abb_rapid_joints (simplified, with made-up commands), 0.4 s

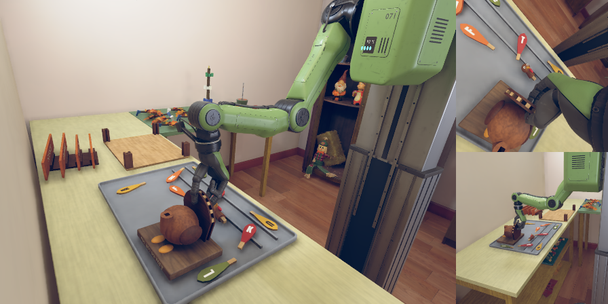R joints 31 -8 70 -105 168, 566 -80 120, 50 27 -82, -82 -16 -55, 19, tips 15 29 122, 23 63 125, 6 64 126, -10 40 63. Torso joints 829. Base. Camera 796 454 495, -46 -81 -37, -88 47 6
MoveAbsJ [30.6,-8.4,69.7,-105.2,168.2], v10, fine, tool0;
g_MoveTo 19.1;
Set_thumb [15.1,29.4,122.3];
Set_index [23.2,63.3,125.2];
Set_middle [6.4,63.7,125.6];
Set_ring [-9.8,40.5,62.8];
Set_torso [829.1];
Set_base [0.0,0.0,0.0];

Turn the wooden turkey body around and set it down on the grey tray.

MoveAbsJ [30.2,-8.6,72.2,-106.8,168.2], v30, fine, tool0;
g_MoveTo 1.7;
Set_thumb [17.1,49.4,116.3];
Set_index [21.2,47.3,119.2];
Set_middle [5.4,45.7,116.6];
Set_ring [-9.8,40.5,58.7];
